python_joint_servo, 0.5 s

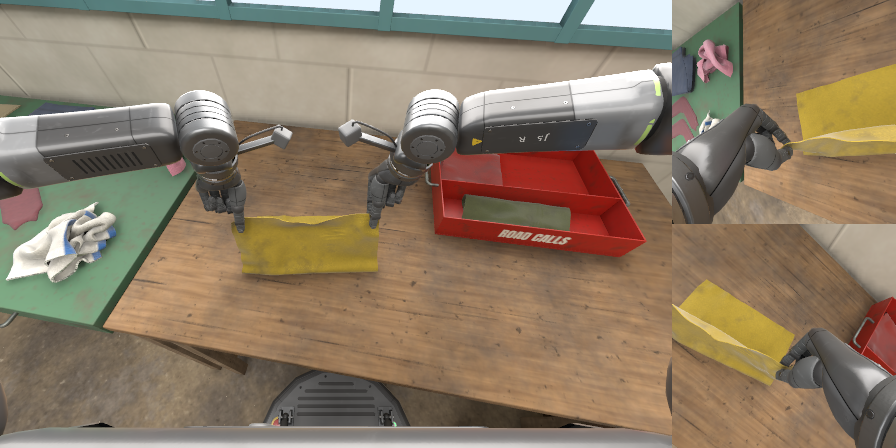R joints 108 34 -113 111 -92 60 -101, 412 -70 930, -43 17 -89, 90 6 -43, 0, tips 12 41 125, 16 54 126, 6 44 68, -10 41 61, -21 40 55. L joints 95 45 -97 114 77 -93 93, 403 188 927, -43 -5 -90, -81 -43 41, 0, tips 14 -39 124, 16 -53 125, 6 -44 68, -10 -41 61, -21 -40 55. Torso joints 289. Base. Head 0 52. Camera 88 1 1369, 58 0 -82, 0 -100 0
right.servo_j([1.883, 0.600, -1.974, 1.932, -1.604, 1.048, -1.771])
right.gripper.move(0.000)
right.move_thumb(0.012, 0.041, 0.125)
right.move_index(0.016, 0.054, 0.126)
right.move_middle(0.006, 0.044, 0.068)
right.move_ring(-0.010, 0.041, 0.061)
right.move_little(-0.021, 0.040, 0.055)
left.servo_j([1.657, 0.787, -1.687, 1.996, 1.346, -1.631, 1.619])
left.gripper.move(0.000)
left.move_thumb(0.014, -0.039, 0.124)
left.move_index(0.016, -0.053, 0.125)
left.move_middle(0.006, -0.044, 0.068)
left.move_ring(-0.010, -0.041, 0.061)
left.move_little(-0.021, -0.040, 0.055)
torso.move(0.289)
base.move(0.000, 0.000, 0.000)
head.move(0.001, 0.908)

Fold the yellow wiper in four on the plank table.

right.servo_j([1.771, 0.512, -1.948, 1.640, -1.424, 1.095, -2.021])
right.gripper.move(0.001)
right.move_thumb(0.016, 0.049, 0.123)
right.move_index(0.018, 0.045, 0.123)
right.move_ring(-0.010, 0.041, 0.062)
left.servo_j([1.592, 0.750, -1.683, 1.730, 1.454, -1.496, 1.299])
left.move_thumb(0.015, -0.042, 0.123)
left.move_index(0.017, -0.051, 0.124)
left.move_middle(0.006, -0.044, 0.069)
